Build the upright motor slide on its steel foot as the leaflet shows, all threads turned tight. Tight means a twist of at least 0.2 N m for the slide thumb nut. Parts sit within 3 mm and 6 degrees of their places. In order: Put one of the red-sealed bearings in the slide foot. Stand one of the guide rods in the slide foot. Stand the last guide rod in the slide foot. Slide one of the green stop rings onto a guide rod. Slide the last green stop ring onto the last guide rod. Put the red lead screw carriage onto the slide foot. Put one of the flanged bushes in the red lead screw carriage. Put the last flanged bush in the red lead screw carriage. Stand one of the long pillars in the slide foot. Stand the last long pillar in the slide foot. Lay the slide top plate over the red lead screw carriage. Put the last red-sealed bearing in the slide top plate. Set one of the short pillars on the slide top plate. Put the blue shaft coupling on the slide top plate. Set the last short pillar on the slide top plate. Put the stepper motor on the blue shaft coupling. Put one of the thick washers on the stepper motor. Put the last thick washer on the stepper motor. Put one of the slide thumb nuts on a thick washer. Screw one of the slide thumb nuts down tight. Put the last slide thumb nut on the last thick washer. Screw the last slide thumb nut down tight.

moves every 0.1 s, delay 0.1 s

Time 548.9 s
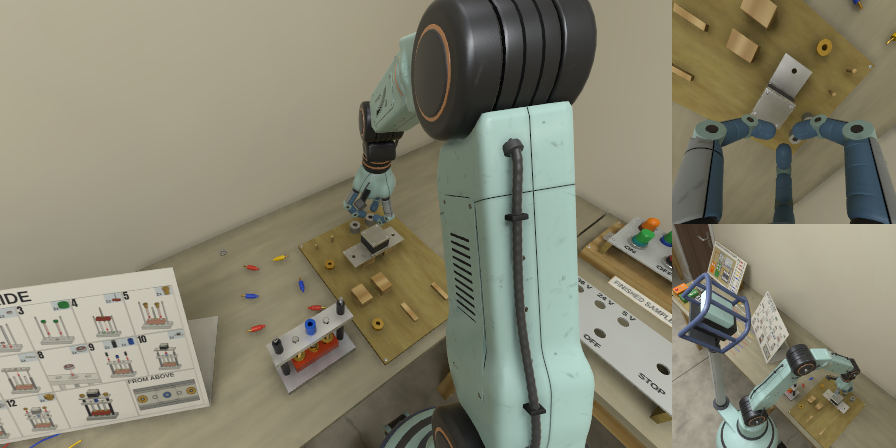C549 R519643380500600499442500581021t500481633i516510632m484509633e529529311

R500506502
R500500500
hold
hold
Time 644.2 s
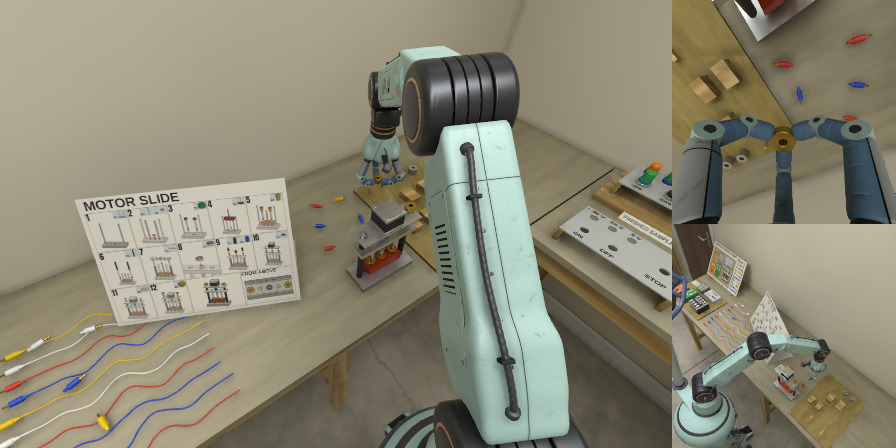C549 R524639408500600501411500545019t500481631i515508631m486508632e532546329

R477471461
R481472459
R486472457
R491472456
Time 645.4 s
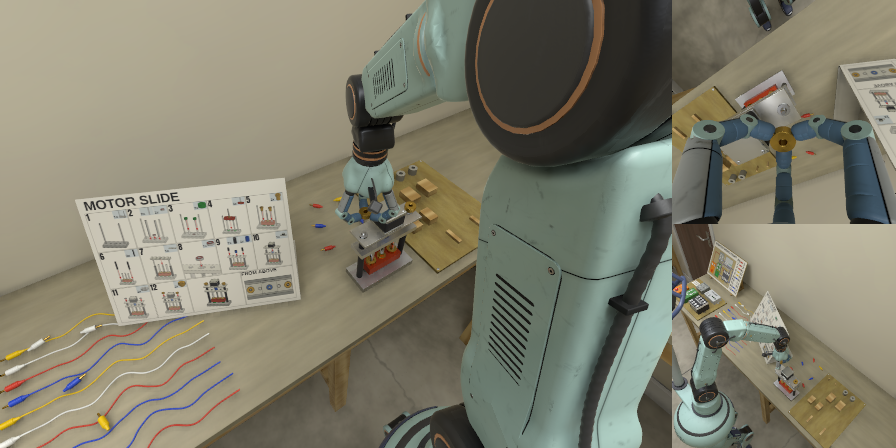C549 R513622358500600500411500545019t500481631i515508631m486508632e531515285

R500507500
hold
hold
hold
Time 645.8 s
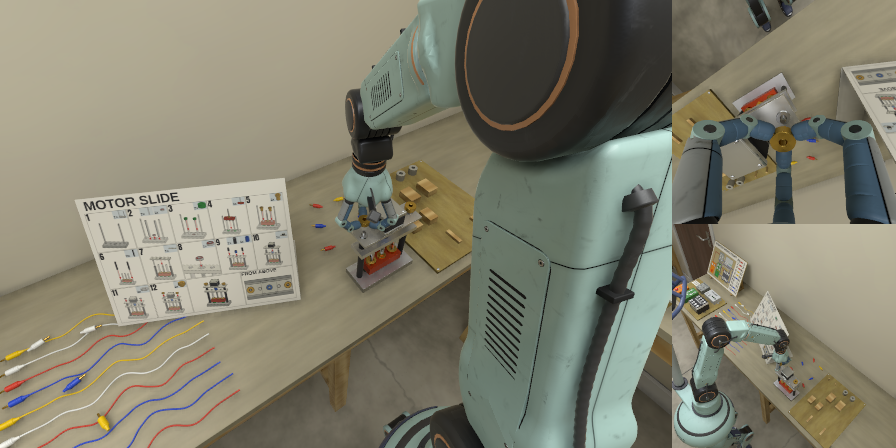C549 R512626358500600500411500545019t500481631i515508631m486508632e530515287

R500507499
R500513497
R500513498
R500510499
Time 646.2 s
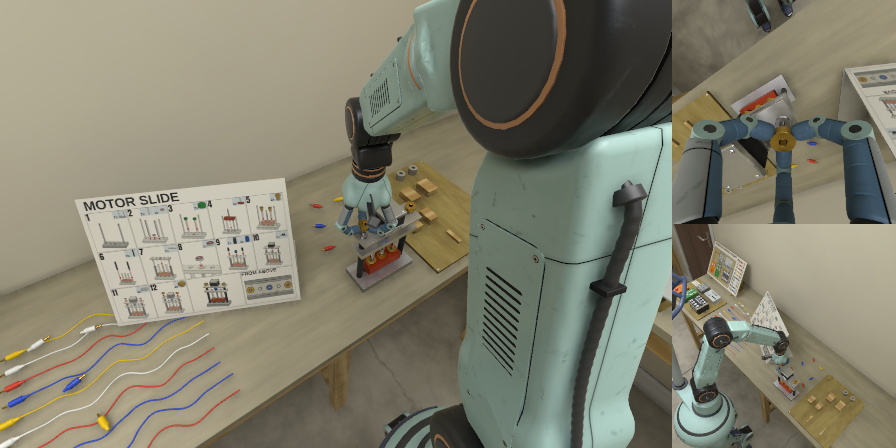C549 R512629357500600500411500545019t500481631i515508631m486508632e530516288

R500508500
R500506500
R500504500
hold
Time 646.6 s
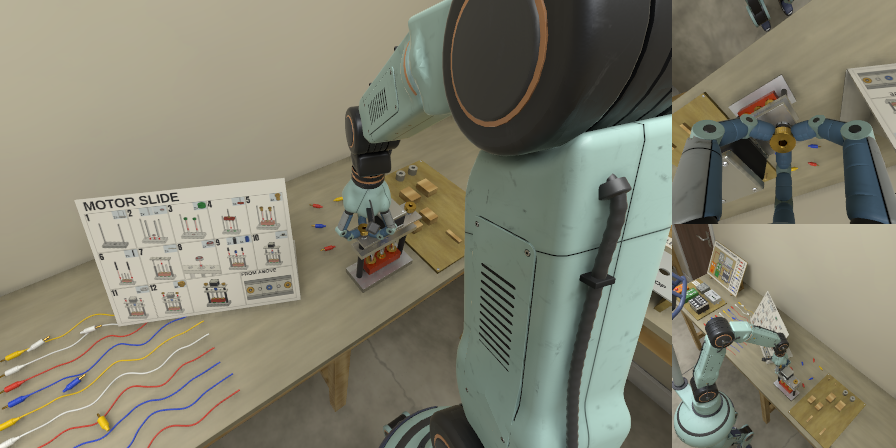C549 R513632357500600500411500545019t500481631i515508631m486508631e529517290

hold
R500502499t500504498i494496497m507496496
Rt500501500i499500500m501500500
Rt500498500i502501500m499501500
Rt500496500i503502500m497502500
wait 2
Rt500501500
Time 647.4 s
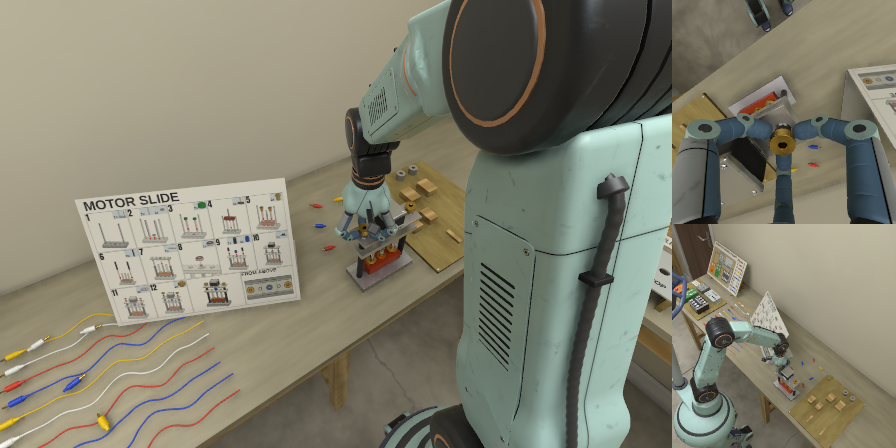C549 R513633357500600500411500545026t500477631i518510631m482510632e529517290

Rt500501500i501501500m498501500
R500495500t500500501i502501501
R500486500i502501501m498501501
R501480500t500499501
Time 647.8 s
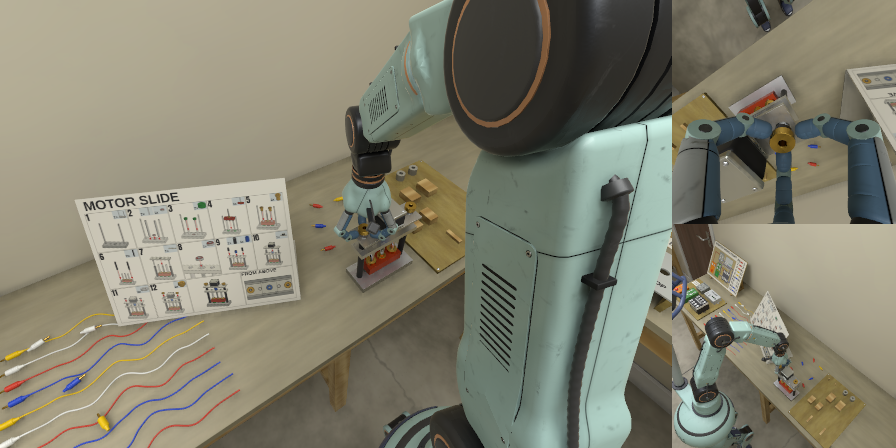C549 R513631357500600500411500545029t500477631i519511632m481511632e530517290

R501478500m499501501
R501483500
R500492501t500500501
R500498501
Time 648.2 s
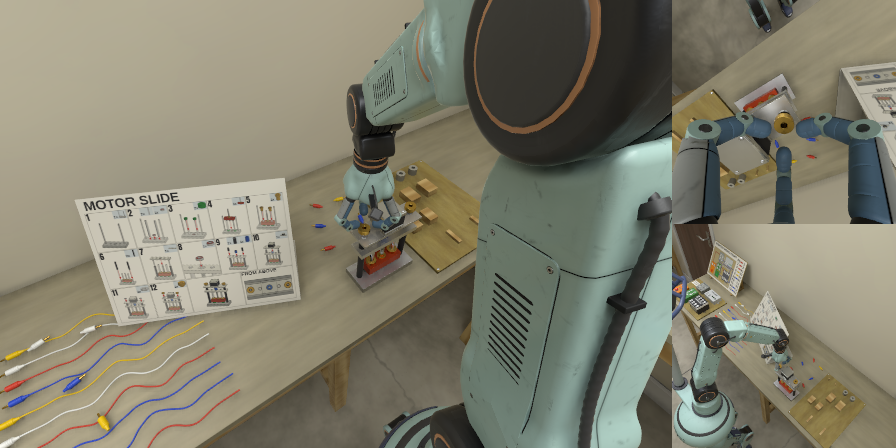C549 R513623357500600500411500545031t500476632i520511632m480512633e531515285

hold
hold
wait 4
Rt500511504i493496502m507496502
Rt500510505
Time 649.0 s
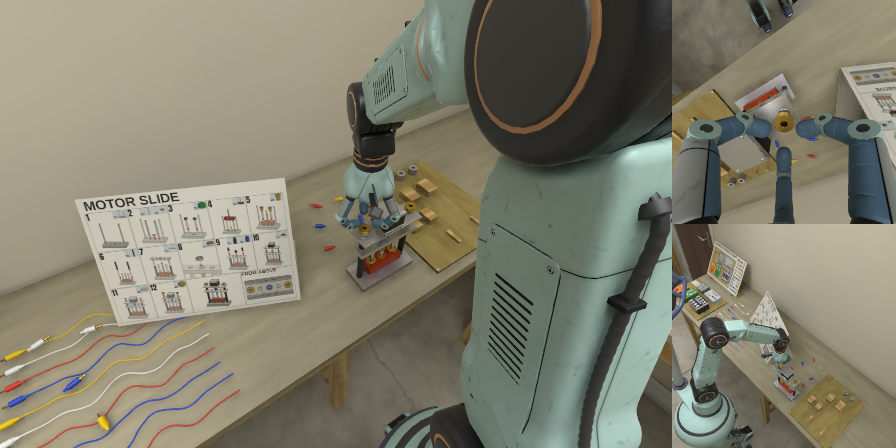C549 R513623357500600500411500545030t500477633i520511632m480512633e531515285

Rt500512504i493496502m507496502
Rt500513500i492496502m508496502
Ri492496501m508496501
Rt500506500i492496501m508496501
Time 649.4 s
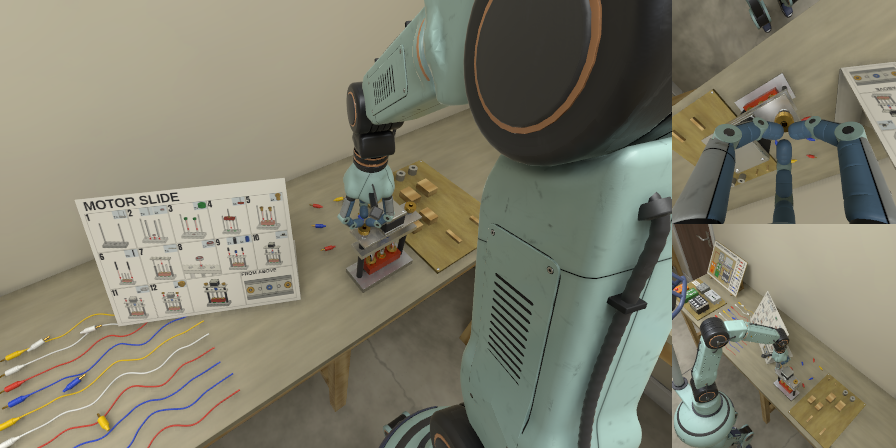C549 R513623357500600500411500545006t500493637i511507636m489507636e531515285

Rt500501502i492495501m508495501
Ri494496501m506496501
Rt500501501i497498502m503498502
Rt500501500i499499503m501500503
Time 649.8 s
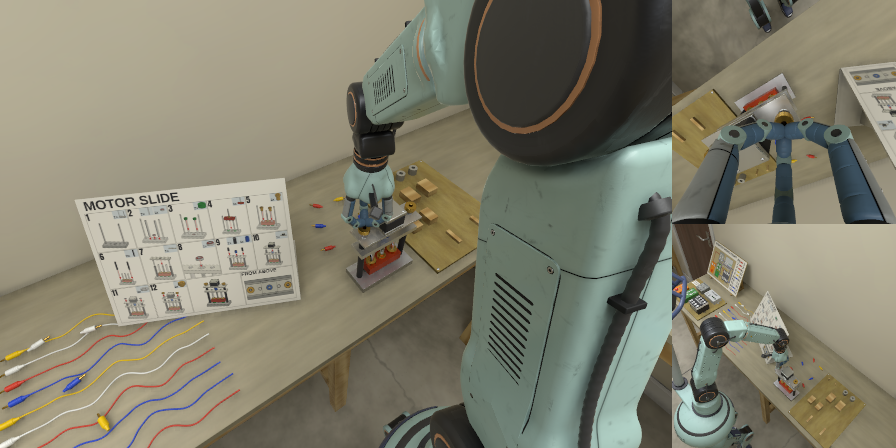C549 R513623357500600500411500545000t500493640i507504640m493504640e531515285

Rt500501500i500500503m500500503
Rt500499502i501501504m499501504
R500501500t500496505i502501504m498501504
R500508499i502501503
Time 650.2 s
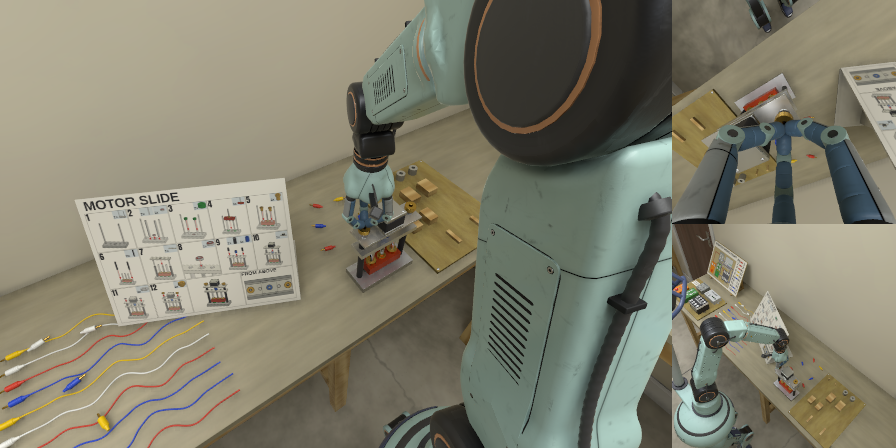C549 R513623357500600500411500545003t500492643i509505645m491505645e531515285

R500514499500503500500t500497503
R500511499500521500500
R500511499499540500500t500498501i500502501m498502501
R500511500499548500500t500497502i501503502m497502502
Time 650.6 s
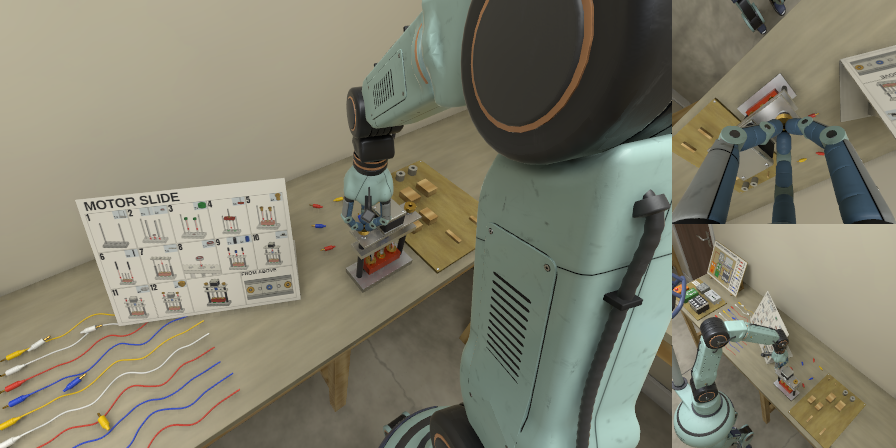C548 R513624357500600501422499563006t500490646i510505646m491505646e531515286

R500510500499551499500t500496502m497503502
R500510500500551499500t500495503i501504503m496503503
R500510500500551500500t500493504m496503504
R500510500500551500500t500492504m495504504
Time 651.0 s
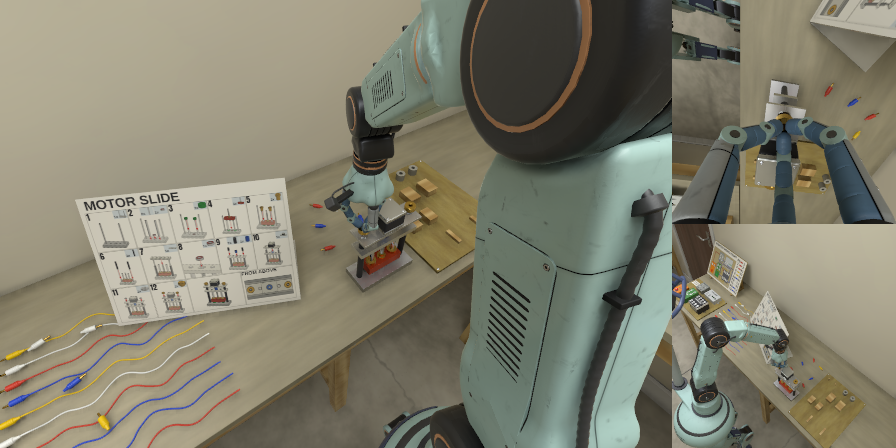C548 R513624357500600501486499599006t500490646i510505646m490505646e531515286

R500511500499550500500
R500511500499551500500t500498500i501501500m499501500
R500511499500551499500t500497500i502502500m498502500
R500511499500551499500t500496500i502503500m497503500
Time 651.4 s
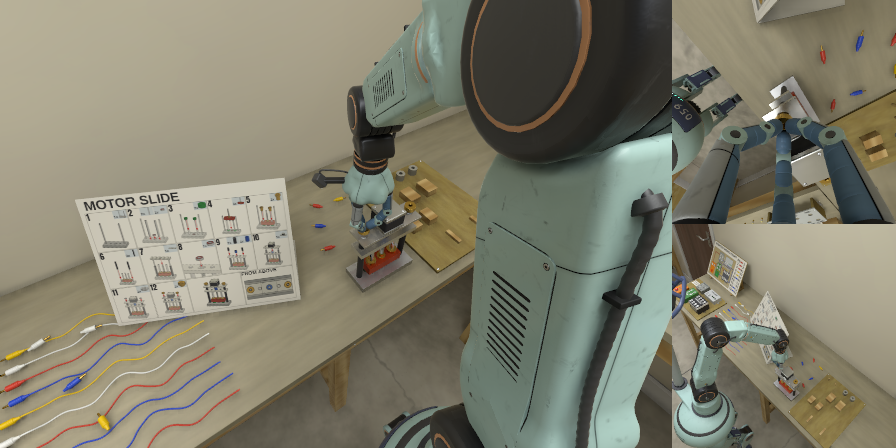C548 R513624357500600500558500582005t500489646i510505646m491505646e531515286

R500510500500551500500i502504502m496504502
R500509500499551500500t500495503i502505503
R500509500499551500500t500495504i500504503m496503504
R500509500500550499500
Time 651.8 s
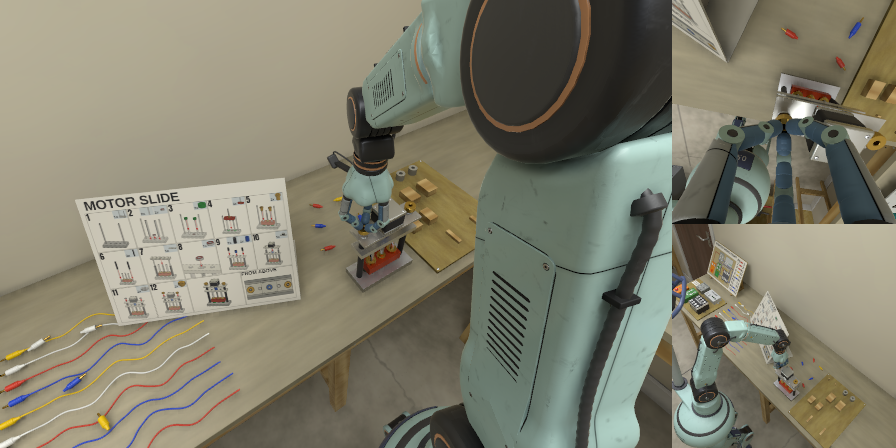C548 R513625357500600500598500520006t500489645i510505645m490506645e530515287

R500509500500551499500t500498502i500500502m500500502
R500510500499551500500t500497502i501501502m499501502
R501510500499551500500t500496503i501502503m498501503
R500510500500551499500i502503503m497502503
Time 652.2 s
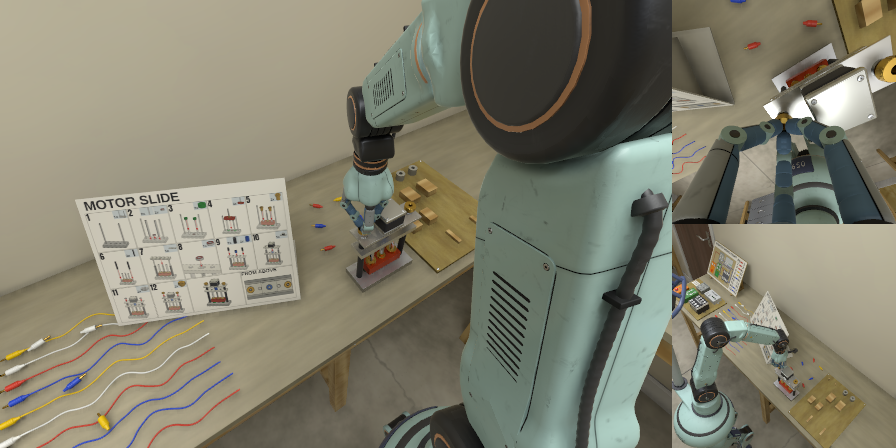C548 R513624357499600500585501447005t500489646i510505646m491505646e530515287

R500510500500548499500t500495503i502504503m496503503
R500511500499530500500i503505503m495504503
R500511500499511500500
hold
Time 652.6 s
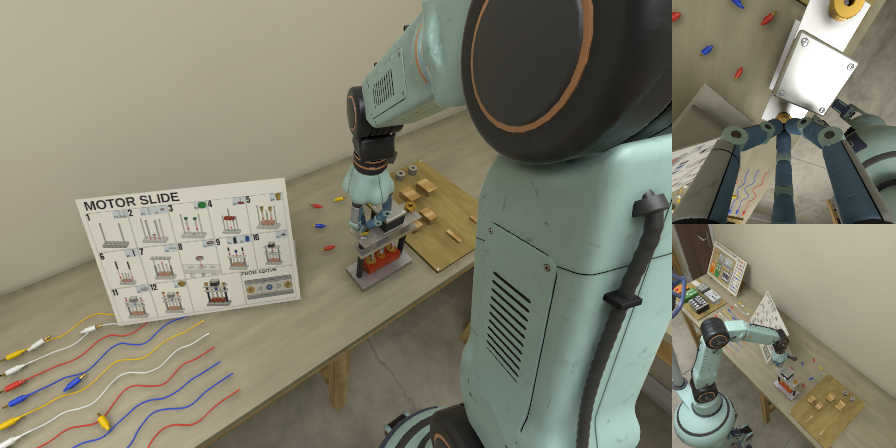C548 R513624357500600500545501411005t500490647i509505647m491505647e531515286

hold
R500504500
R500498500499497500500
R500497500500477500500t500499499i501502499m499501499
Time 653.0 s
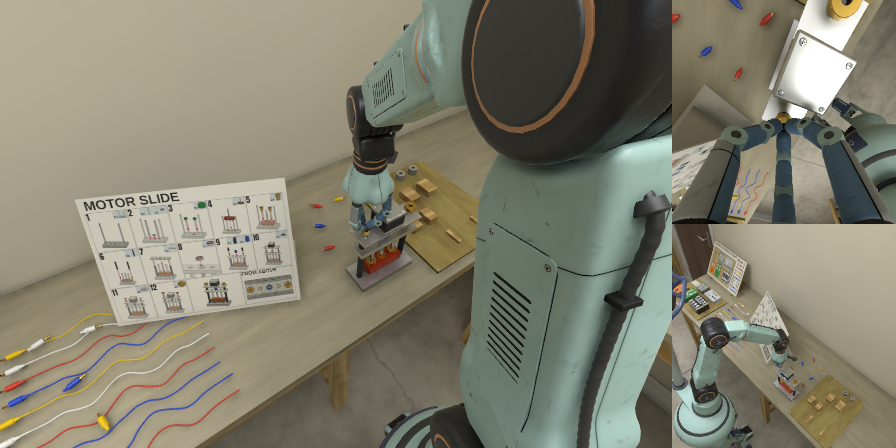C549 R513624357500600500545500411008t500487648i509506648m490506648e531515286

R500498499500456500500
R500499499499448500500t500503498i499498498
R500500501499445500500
R500501501500444501500
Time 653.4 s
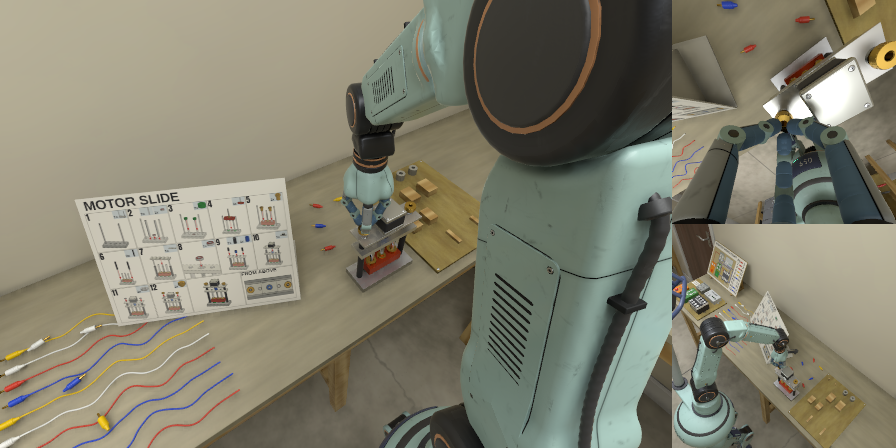C549 R513623357500600500589500455008t500488646i510507646m490506646e531515285

R500500500500445501500
R501500499500445500500
R500500500500444500500
R500500500499444500500
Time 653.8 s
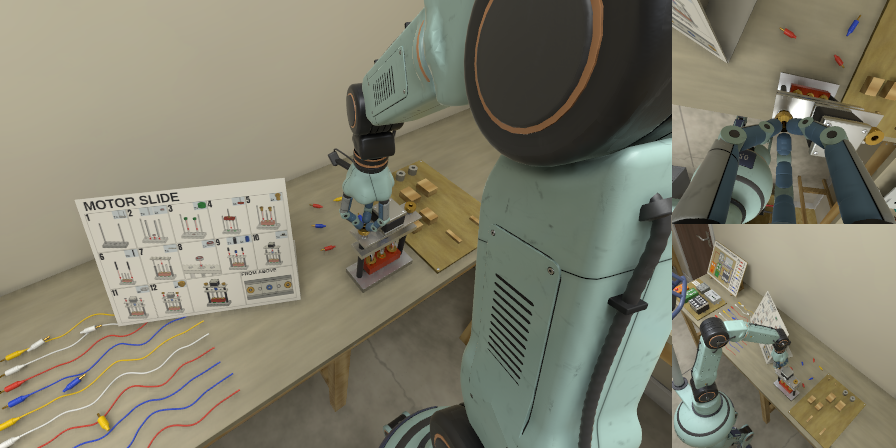C549 R513623357500600500593500537008t500489646i510506647m490506646e531515285

R500500500499445500500
R500501500499445501500
R500501500499445501500
R500500500500445500500
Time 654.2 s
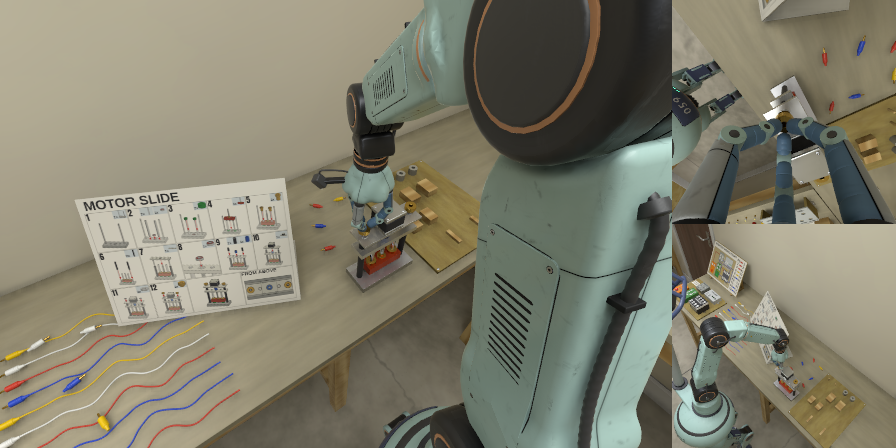C549 R513623357500600500535500594008t500489646i510506647m490506646e531515285

R500500500500445500500
R500500500500445500500
R500500500499445500500
R500500500499445500500
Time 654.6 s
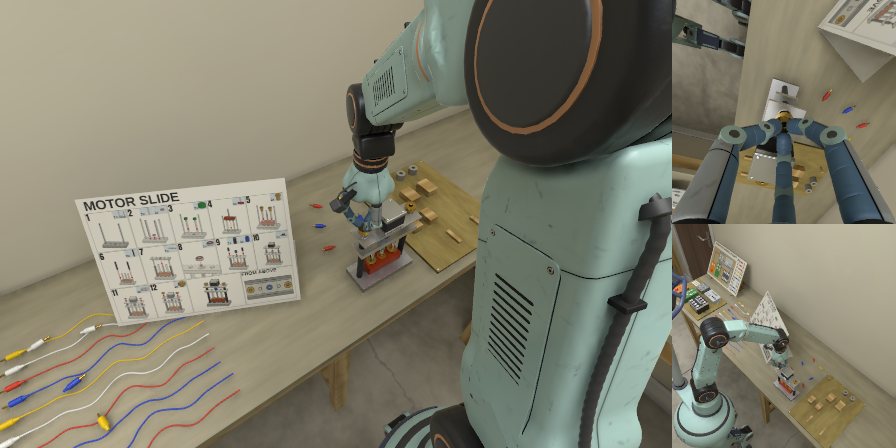C549 R513623357500600500455500589008t500489646i510506647m490506646e531515285

R500501500500444501500
R500501500500445501500
R500500500500445500500
R500500500499444500500
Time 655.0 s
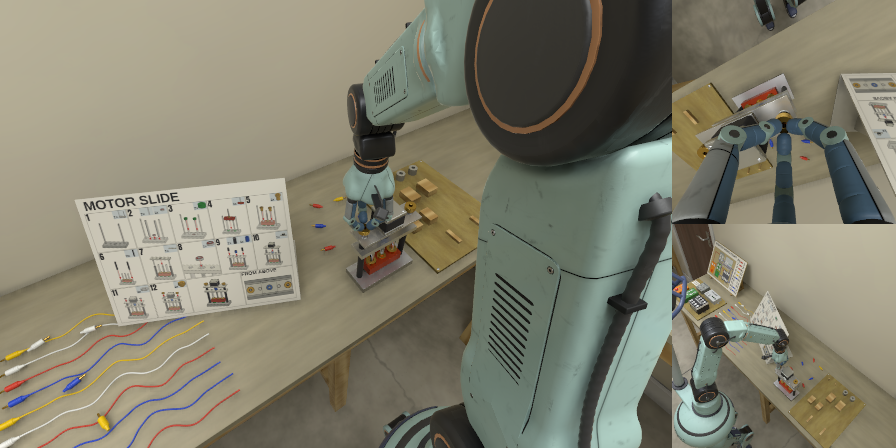C549 R513623357500600500404500527008t500489646i510506647m490506646e531515285

R500500500499444500500
R500500500500445500500
R500500500500445500500
R500500500500445500500
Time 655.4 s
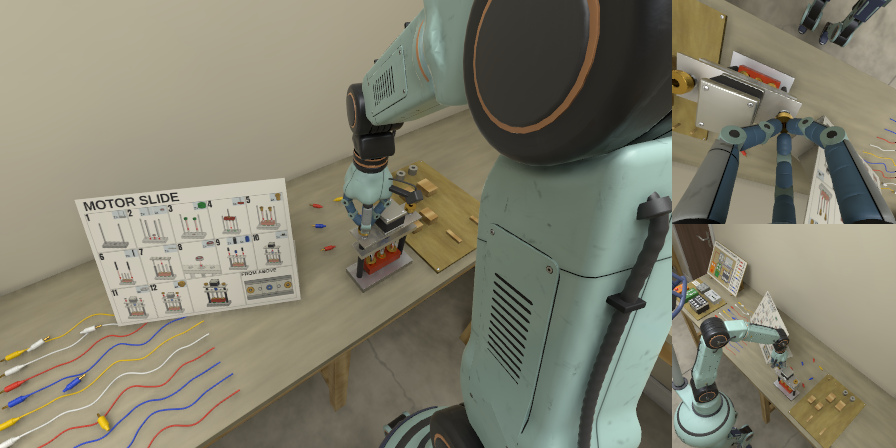C549 R513623357500600500416500446008t500489646i510506647m490506646e531515285

R500500500500444501500
R500500500500444501500
R500501500500449500500
R500507500500468500500
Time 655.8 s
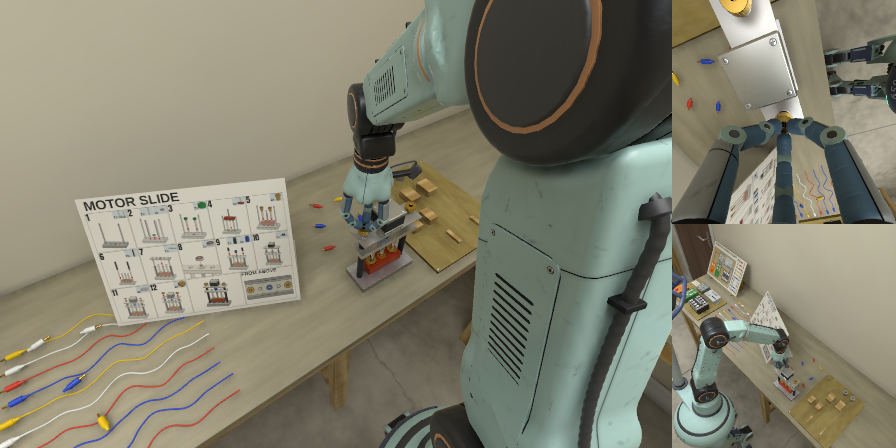C549 R513623357500600500483500402008t500489646i510506647m490506646e531515285

R500513500500492500500
R500510500500521500500m500500501
R500510500499544500500t500498501i501499501m501499501
R500510500499555500500t500498502i501498502m501499502
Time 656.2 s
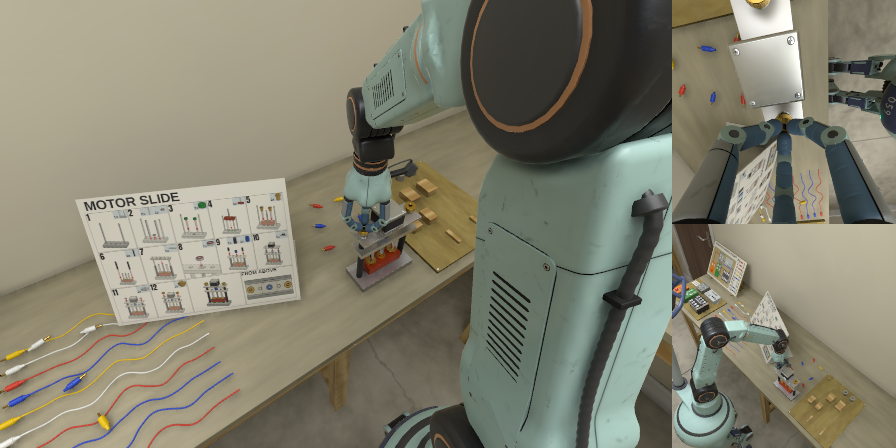C548 R513624357500600501479501402007t500489646i510506646m490506646e531515287

R500510500500557499500m500498502
R501511500500557499500t500497503i500498502m500498502
R501511500499557500500i500499502m499499502
R501511500499556500500i500500502m498499502
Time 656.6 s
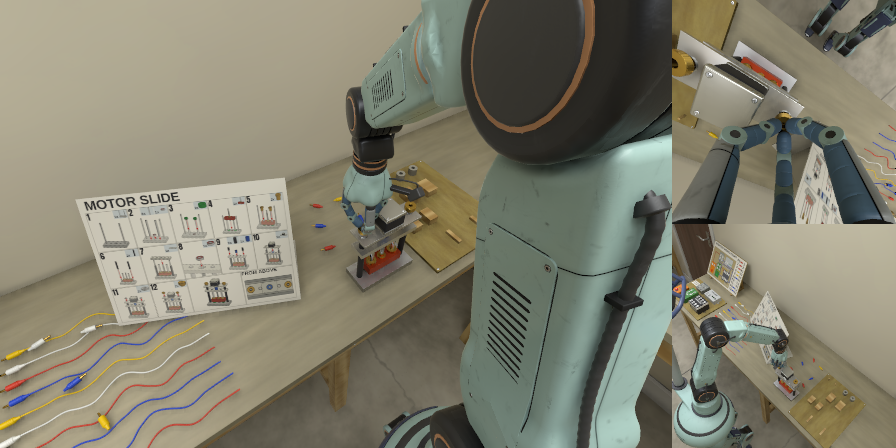C548 R513624357500600501414500449007t500487648i510505647m491505647e531515286

R502511500499557499500
R502511500499557499500
R502511500499556499500
R502511499499556499500
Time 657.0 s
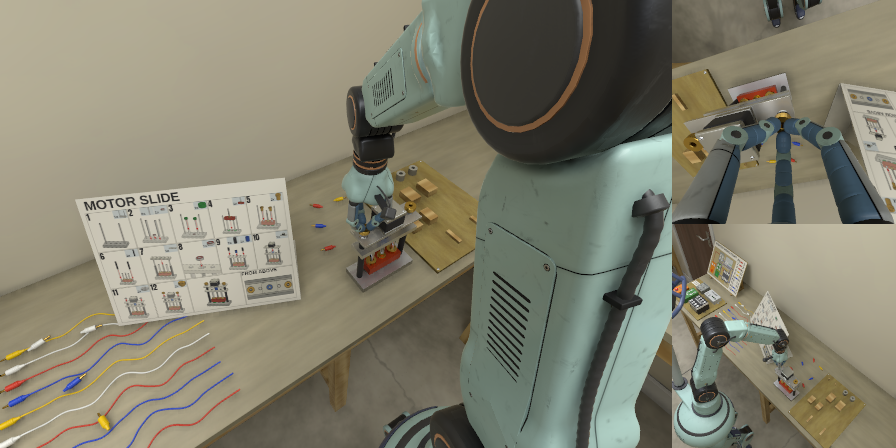C548 R513624358499600501405499530006t500487649i508504647m491505647e531515286

R502511499499557499500
R501511499499557499500
R501511498499557499500
R501511498499557500500
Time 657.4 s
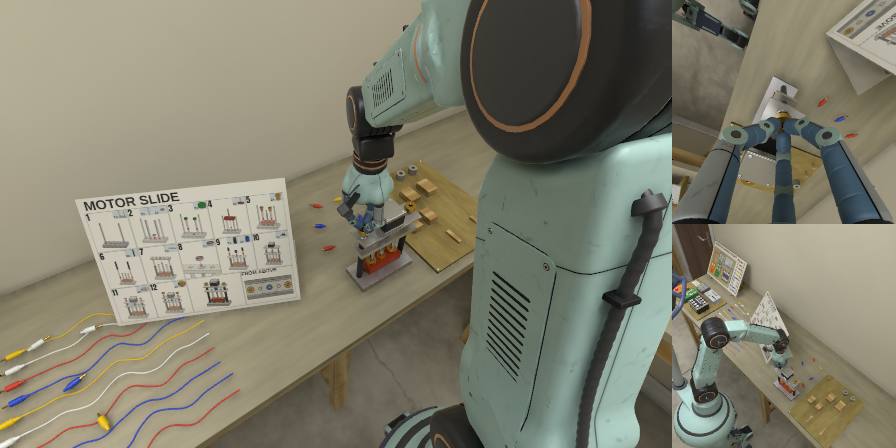C549 R513624358500600501459499591006t500487649i508503647m491505647e531515286

R501511498499556500500
R500511498499557499500
R500511498499556499500t500503496i504504499
R500511498499556500500t500504495i506507500
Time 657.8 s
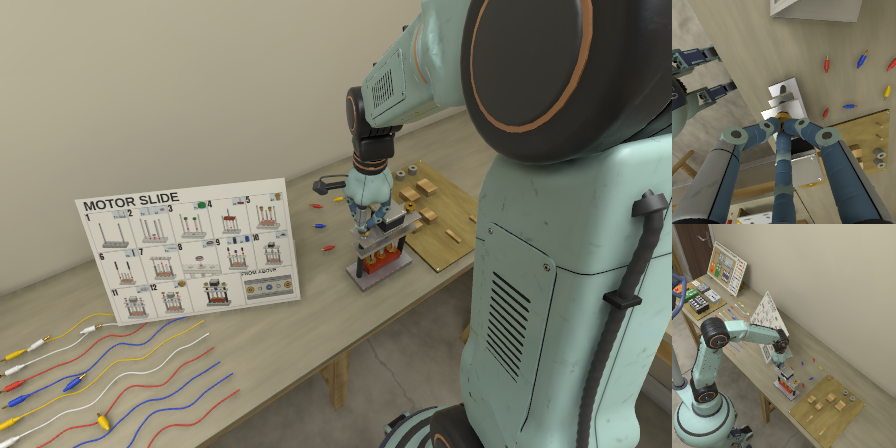C549 R513624358500600501539499592005t500487648i508504647m491505647e530515286

R499511499499557500500t500504494i506508499
R498510500500556500500t500505494i506508500m497499502
R498509500500556501500t500502499i504505501
R497509501500557501500t500498503i500500502
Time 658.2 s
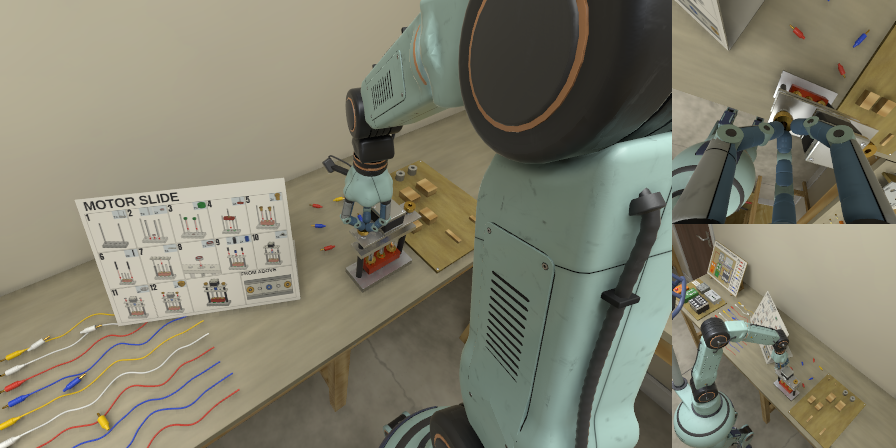C548 R513625357501600500594499533007t500491642i514511646m493505645e530515287

R498509502501557500500t500497505i495495501
R499509502501557500500i493495500
R500509501500557501500i496498500m498499502
R500510500499557501500
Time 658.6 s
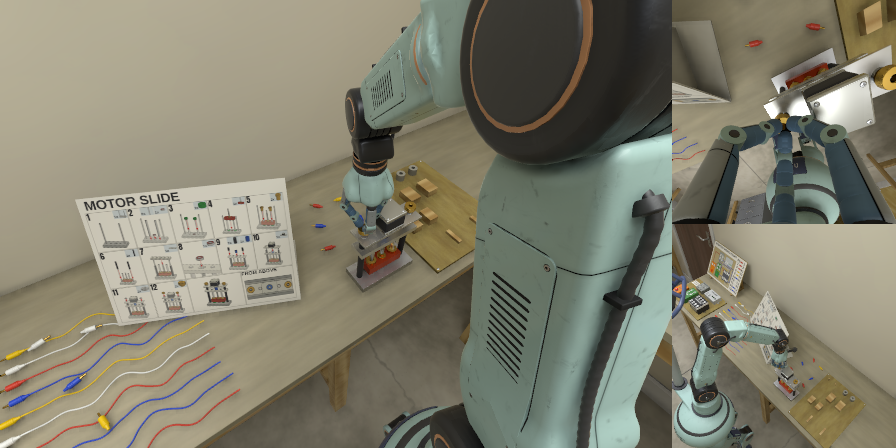C548 R513624357501600501588500452007t500489646i513504647m492506647e530515286

R499510500499553501500t500499501
R499510500499534501500
Rt500498501
Rt500497502
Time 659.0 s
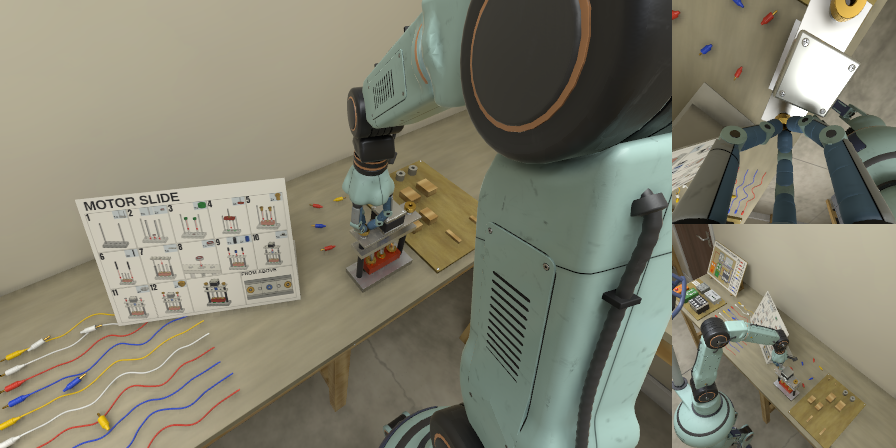C548 R513625357499600500545501411006t500489646i512505648m493505646e530515286

hold
R500509500500501499500
R500503500
R500498500499497500500t500499501
R499497501499478500500t500498500i497499499
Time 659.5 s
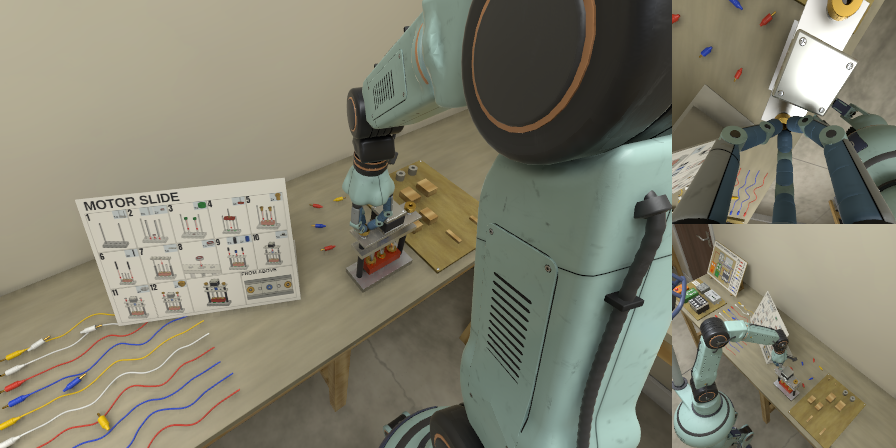C549 R513624357500600501545501411006t500489647i512505648m493505647e531515286

R499498500500457500500i497498500
R500500499500447500500t500500499
R501500500499445500500
R500500501499445500500t500501500
